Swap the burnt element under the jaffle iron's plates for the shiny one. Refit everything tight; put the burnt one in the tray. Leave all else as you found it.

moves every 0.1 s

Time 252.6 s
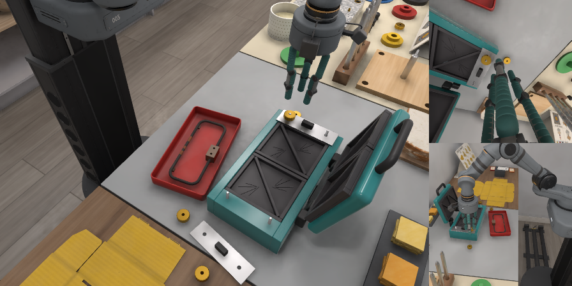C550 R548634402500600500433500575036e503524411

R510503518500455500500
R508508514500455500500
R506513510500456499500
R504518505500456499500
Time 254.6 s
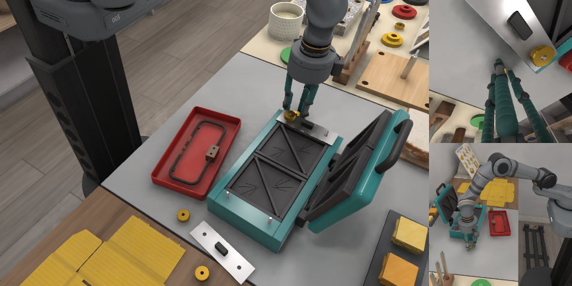C550 R552659408500600500435500424036e513542414

hold
R500500500500500500483
hold
hold
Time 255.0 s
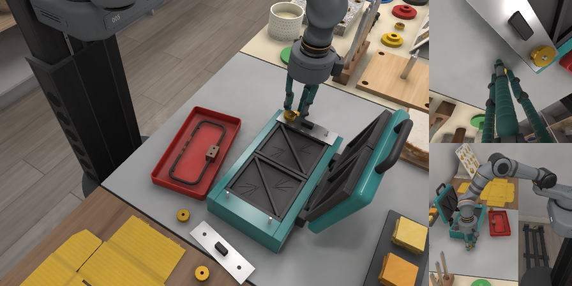C550 R553659408500600500435500424029e513542414

hold
hold
hold
hold
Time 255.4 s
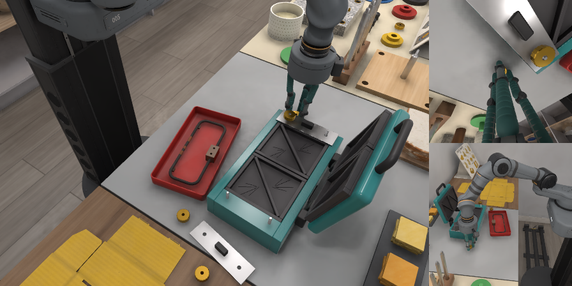C550 R553659408500600500435500424026e513542414

R500500499500500500490
hold
hold
hold
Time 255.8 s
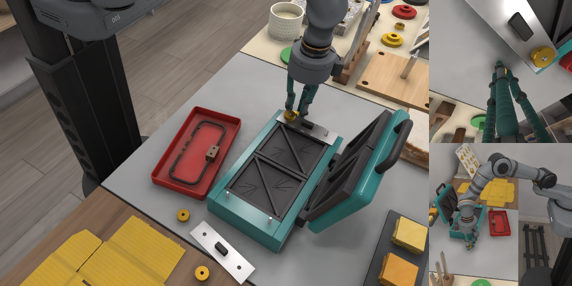C550 R553659408500600500435500424025e513542413

hold
hold
R500488500500489500500
R500476501500477500500
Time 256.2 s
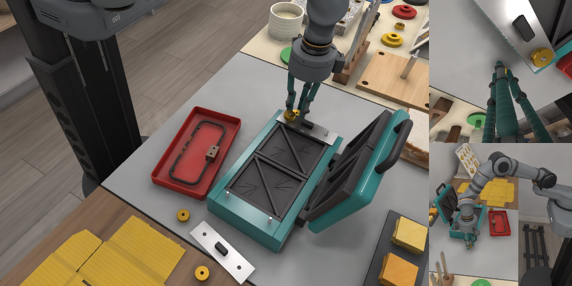C550 R553656408500600500445500417025e513540413

R499469501500467500500
R499469500500460500500
R500468500500457500500
R500468500500457501500
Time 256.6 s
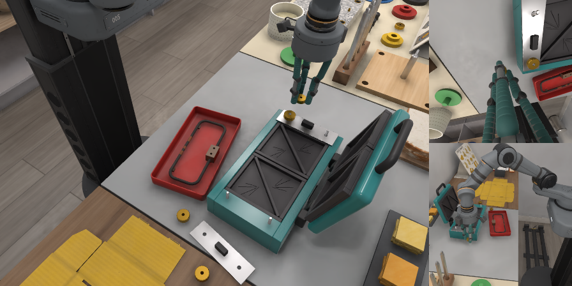C550 R552642408501600500501500400025e508531414

R501471497500457501500
R503476492500457501500
R506485483500457500500
R508494475500458500500
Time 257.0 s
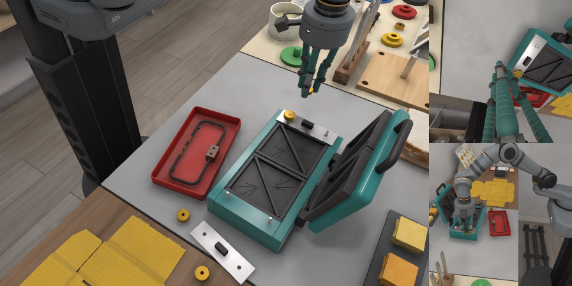C550 R554633403500600500561500421025e505527412

R509499470500457500500
R510500469500457500500
R511500469500457499500
R511500469500457499500
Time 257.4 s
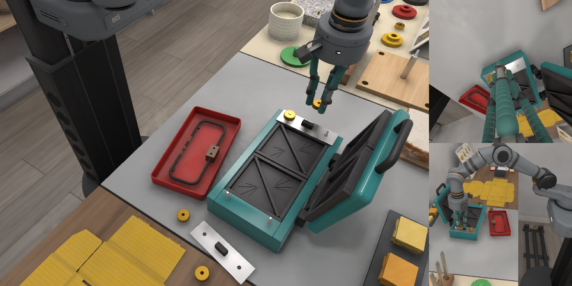C550 R558633389500600501596500473025e507532405

R510500469499456499500
R510501471499457499500
R508507477499459500500
R505511485499464500500
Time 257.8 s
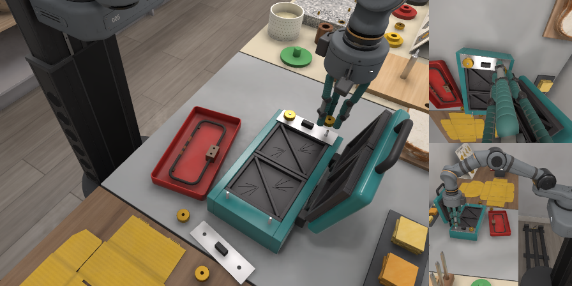C550 R561635378499600500594501534025e510539399

R503509493500478499500
hold
hold
hold
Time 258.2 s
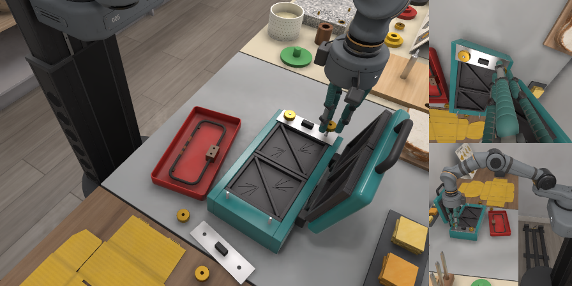C550 R562636377500600500589500545025e511542398

R500502500
R499505500
R499506500
R500506500
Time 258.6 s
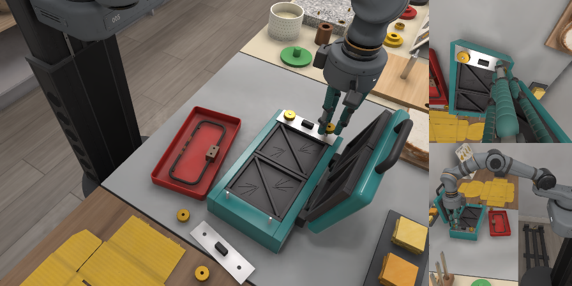C550 R562638377500600500589500545025e511542398

R500504500
hold
R500500500
hold
R500501500
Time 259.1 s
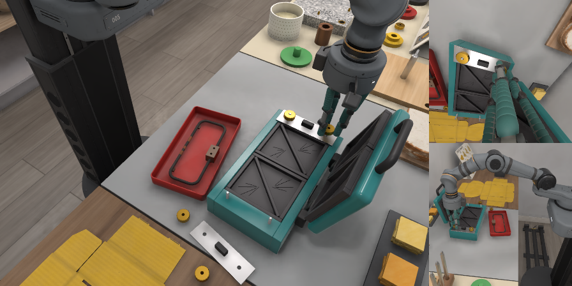C550 R562639377500600500589500545025e511543397

R500505500
R500508500500504500500
R500506500499524500500
R500502500500546500500e500503499
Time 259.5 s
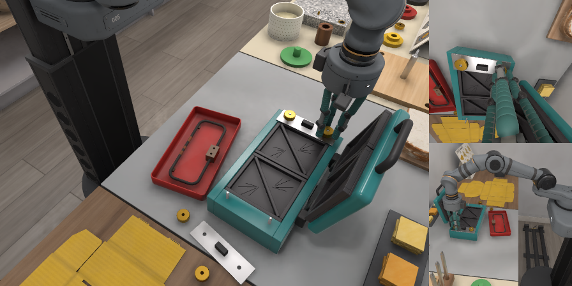C550 R562641377500600500597500522025e512544398

R500502500500557500500
R500502500500559500500
R500502500501559500500
R500502500501559501500
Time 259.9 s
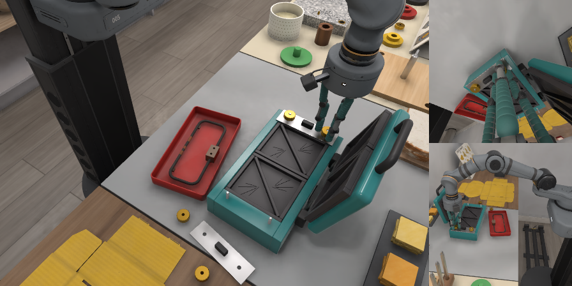C550 R562641377500600500580500439025e512544398

R500502500501559501500
R500502500500559500500
R500502500500559500500
R500502500501559500500
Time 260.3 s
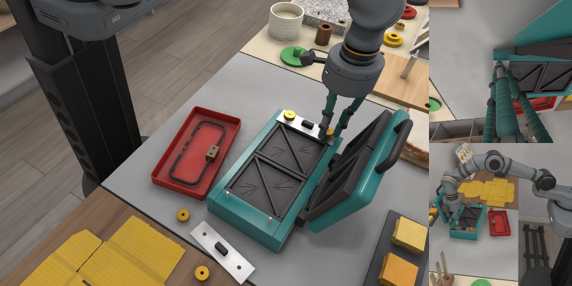C550 R562641377500600500504500400025e513543398

R500502500501559500500
R500502500501559500500
R500502500501559500500e499502498
R500502500501559500500
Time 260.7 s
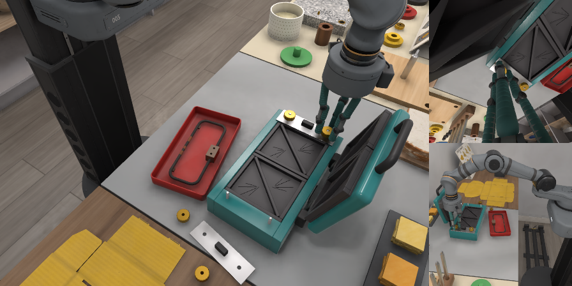C550 R562641377500600500425500433025e513543399

R500502500501559500500
R500502500501559500500
R500502500500559500500
R500502500500559500500
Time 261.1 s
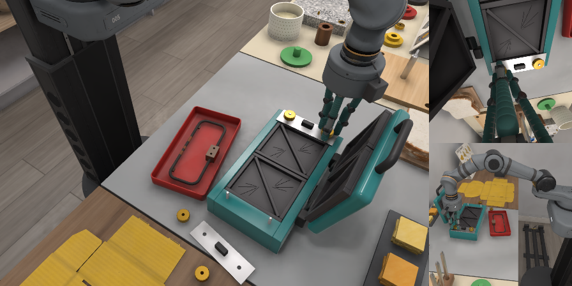C550 R562641377500600499401500515025e514542399

R500502500501559500500
R500502500501559500500
R500502500500559500500
R500502500500559500500
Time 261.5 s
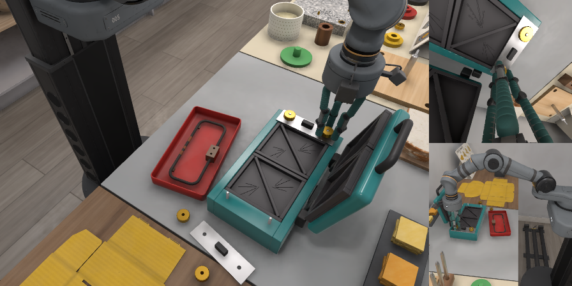C550 R562641377500600500449500586025e514541400

R500502500501560500500
R500502500501559500500
R500502500500559500500
R500502500500555500500
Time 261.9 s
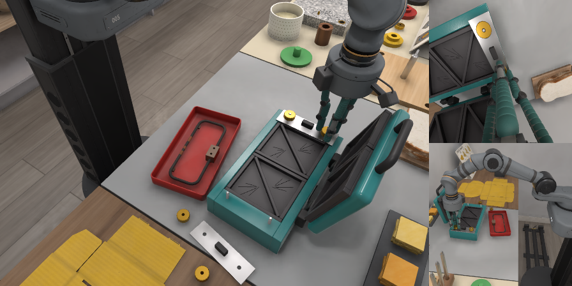C550 R562641377500600500534500594025e515540401

R500502500500535500500
hold
hold
hold
R500502500500500500510
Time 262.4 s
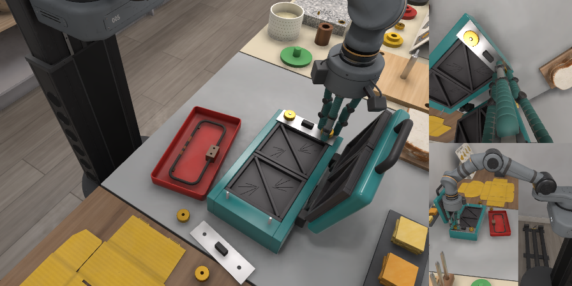C550 R562641377500600500552500585025e516540402

R500502500500500500508
hold
hold
R500499500500488500500
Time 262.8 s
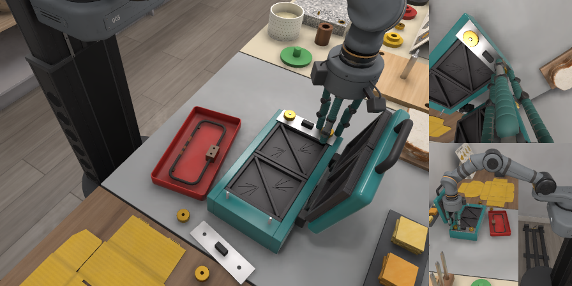C550 R562642377500600500552500585035e516540402

R501499500500466500500
R501500499500450500500
R500500500500445500500
R499500500500445500500
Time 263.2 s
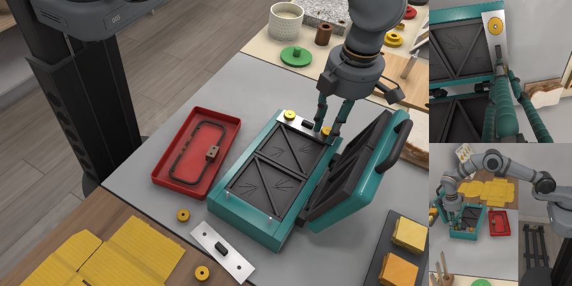C550 R562642377500600500491500600033e515541401

R500500500500445500500
R500500500500445500500
R500500500500445500500
R500500500500446500500e497505495
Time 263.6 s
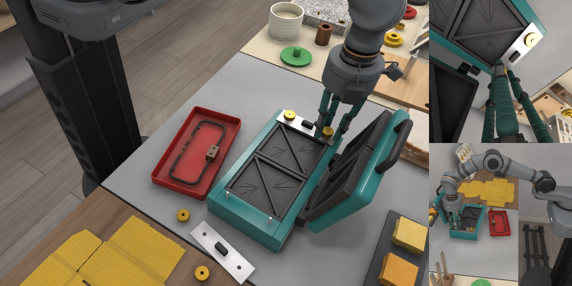C550 R562642377500600499420500560033e515541400

R501500500501445500500
R500500500501445500500
R500500500500445499500
R500499501500445499500
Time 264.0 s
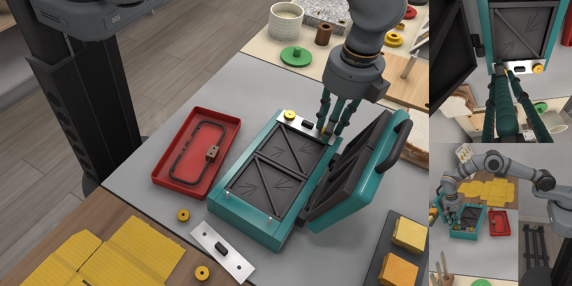C550 R562642377500600500402500482033e513542399

R499499500500446500500
R500500500500445500500
R500501501500445500500
R500500500500445500500
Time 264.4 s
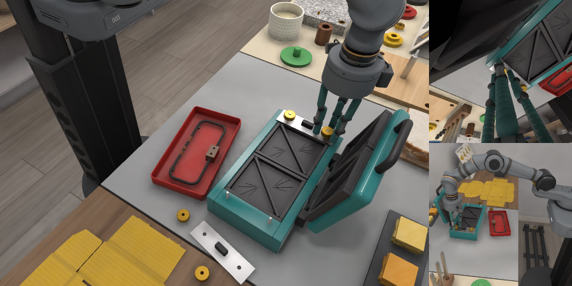C550 R562641377500600500446500416033e513543398

R500499500500445500500
R500500500500445500500
R500500500500446500500
R500500500500446500500
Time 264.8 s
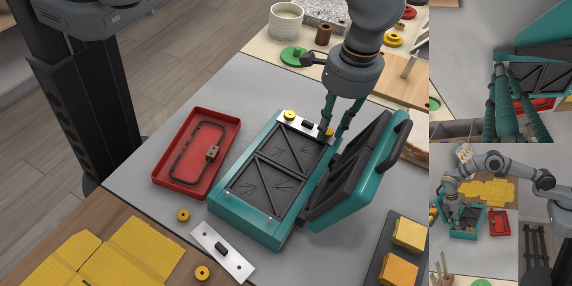C550 R562641377500600500526500403033e512543398

R500500500500445500500
R500500500500445500500
R500500500500445500500
R500500500500457500486
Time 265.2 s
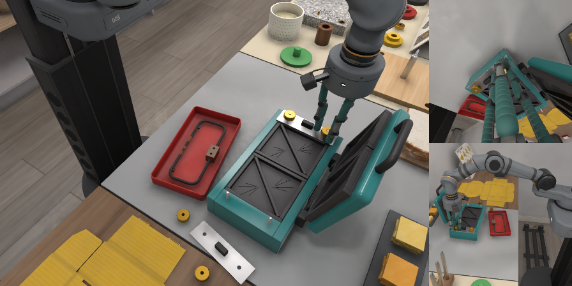C550 R562641377500600500588500453033e512544398

R500500500500479500500
hold
hold
hold
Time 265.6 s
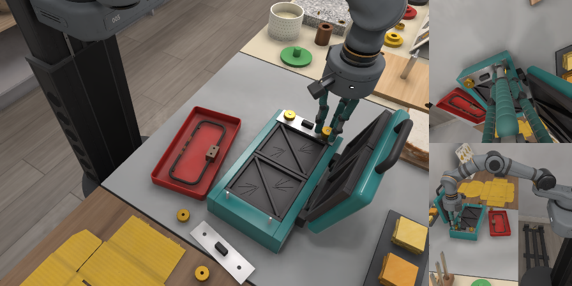C550 R562641377500600500596500470026e512544398

hold
R500500501500501500490
hold
R500500501500512500500
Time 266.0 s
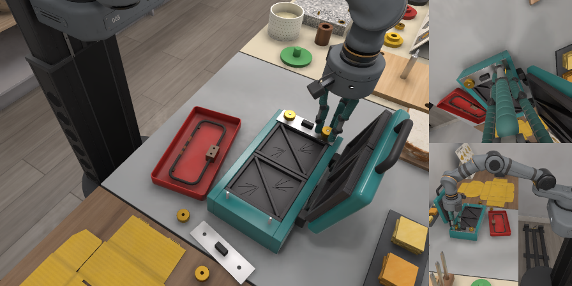C550 R562641377500600500595500470025e512544398

R500500501500534500500
R500500501500549500500e500500500
R500500500500554500500
R500500500500555500500
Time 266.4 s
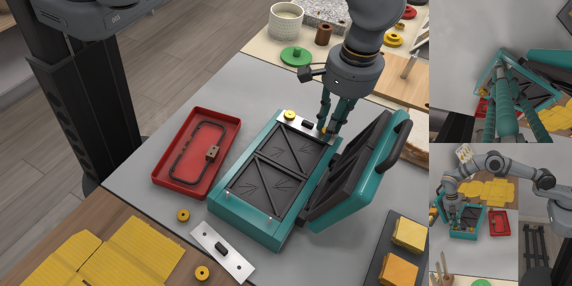C550 R562641377500600500558500419025e512544398

R501500500500555501500
R501500500500555501500
R501500500500555500500
R501500500500555500500
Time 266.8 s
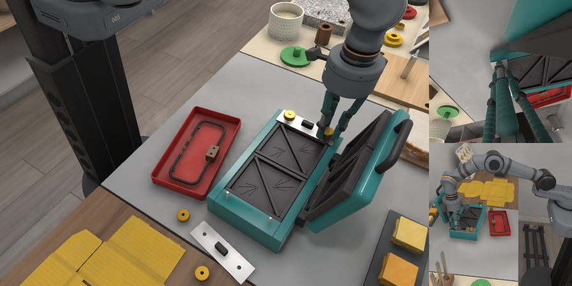C550 R562641377500600500480500402025e513543398

R501500500500555500500
R501500500500555500500
R501500500500555500500e499500500
R501500500500555500500
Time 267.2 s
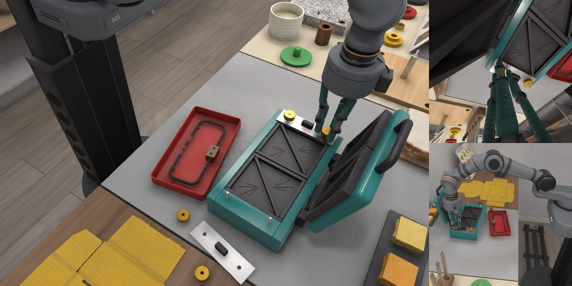C550 R562641377500600500414500448025e513542399

R501500499500555500500
R501500499500555500500
R501500499500555500500
R501500499500555500500
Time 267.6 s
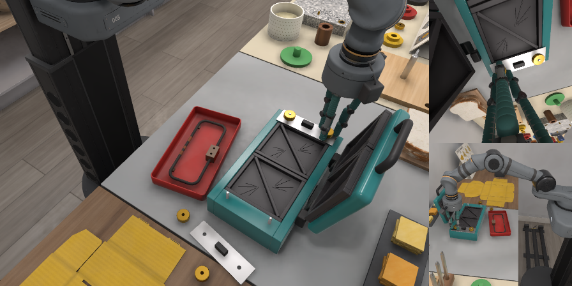C550 R562641377500600500404500528025e514542399

R500500499500555500500
R500500499500555500500
R500500499500555500500
R500500499500555500500
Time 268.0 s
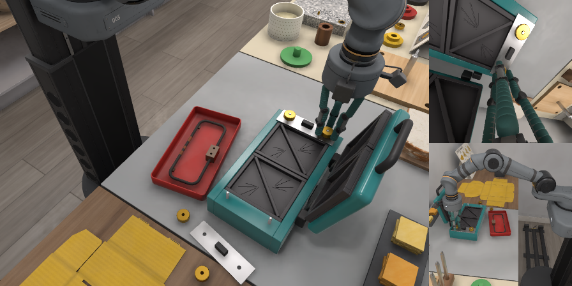C550 R562641377500600500455500590025e515541400

R500500499501555500500
R500500499501555500500
R500500499500555500500
R500500499500543500500
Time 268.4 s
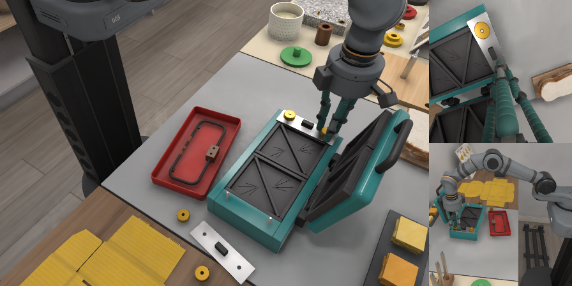C550 R562641377500600500536500593025e516540402

R500500500500521500500
hold
hold
R500500500500500500510
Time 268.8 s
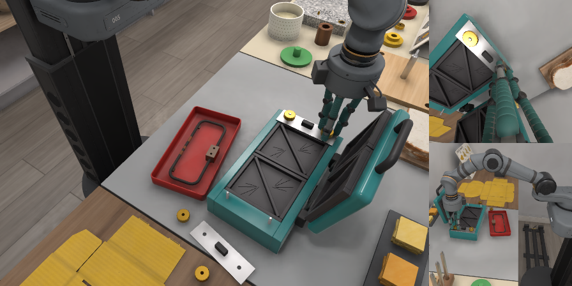C550 R562641377500600500552500585025e516540402

R500500500500500500508
hold
R500500500
R500500500500496500500
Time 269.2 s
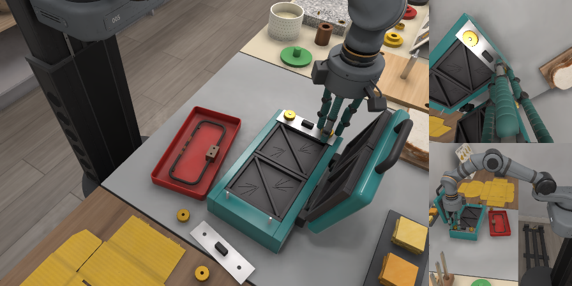C550 R562641377500600500552500585033e516540402

R500500500500477500500
R500500500500456500500
R499500500500447500500e496502494
R500500500500445500500
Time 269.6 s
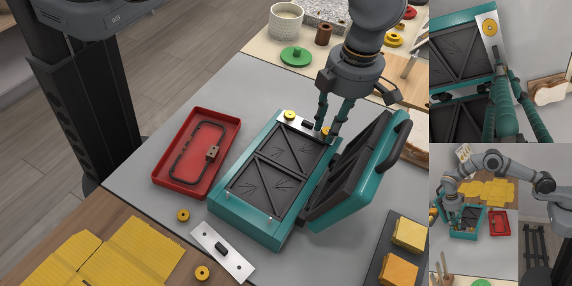C550 R562641377500600500501500600033e515541401

R500500499500445500500
R500500501500445500500
R500500501500446500500
R500500500500445500500
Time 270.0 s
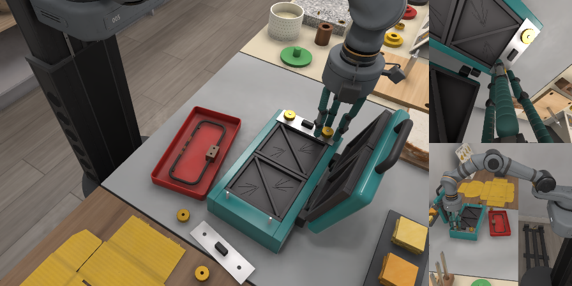C550 R562641377500600500427500568033e514541400

R500500500500445500500
R500500500501445500500
R500500500501446500500
R500500500500445500500
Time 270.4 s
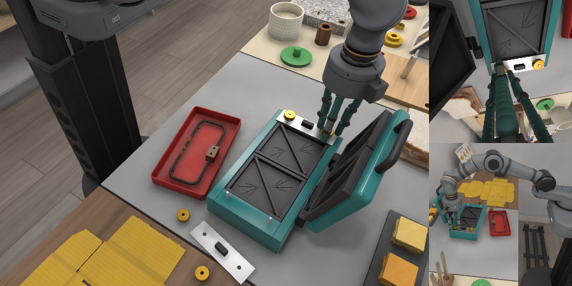C550 R562641377500600500400500493033e514542399

R500500500500445500500
R500500500500445500500
R500500500500445500500
R500500500500445499500
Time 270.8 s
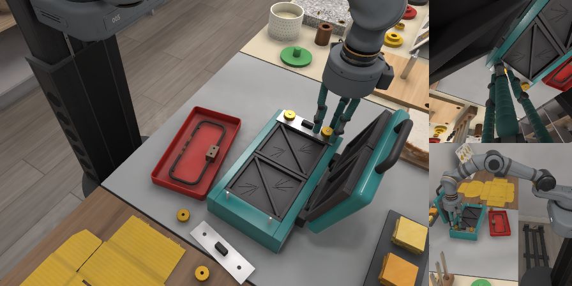C550 R562641377500600499438499422033e513543399

R500500500501445500500
R499500500500445500500
R500500500500445500500
R500500500500446500500
